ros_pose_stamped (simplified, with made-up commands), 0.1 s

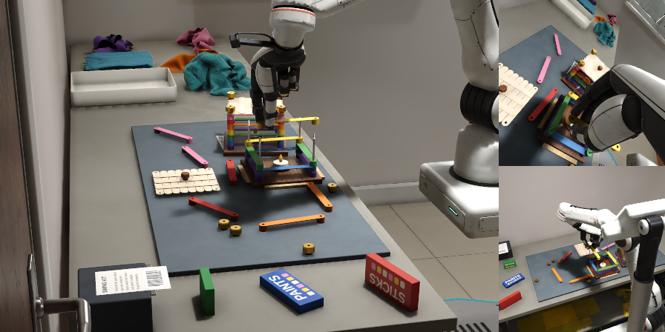R 603 30 167, -2 -2 -100, 0 -100 2, 12, tips 21 49 177, 34 83 178, 9 83 178, -14 60 80, -31 59 72. Base. Camera 981 1706 711, -18 -92 -36, -98 20 0
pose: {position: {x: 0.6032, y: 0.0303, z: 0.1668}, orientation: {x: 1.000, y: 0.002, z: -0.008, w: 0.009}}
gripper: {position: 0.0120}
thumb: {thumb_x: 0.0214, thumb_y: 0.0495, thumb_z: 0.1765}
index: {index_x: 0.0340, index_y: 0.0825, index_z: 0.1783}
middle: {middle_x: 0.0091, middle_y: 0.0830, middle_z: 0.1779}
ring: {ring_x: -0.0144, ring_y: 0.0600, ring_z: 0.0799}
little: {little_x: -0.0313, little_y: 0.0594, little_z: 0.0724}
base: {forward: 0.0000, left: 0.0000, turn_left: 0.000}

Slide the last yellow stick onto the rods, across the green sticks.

pose: {position: {x: 0.6034, y: 0.0322, z: 0.1634}, orientation: {x: 1.000, y: 0.000, z: -0.009, w: 0.007}}
gripper: {position: 0.0000}
thumb: {thumb_x: 0.0224, thumb_y: 0.0593, thumb_z: 0.1737}
index: {index_x: 0.0330, index_y: 0.0779, index_z: 0.1767}
middle: {middle_x: 0.0083, middle_y: 0.0786, middle_z: 0.1760}
ring: {ring_x: -0.0147, ring_y: 0.0604, ring_z: 0.0798}
little: {little_x: -0.0307, little_y: 0.0594, little_z: 0.0723}
base: {forward: 0.0000, left: -0.0001, turn_left: 0.000}
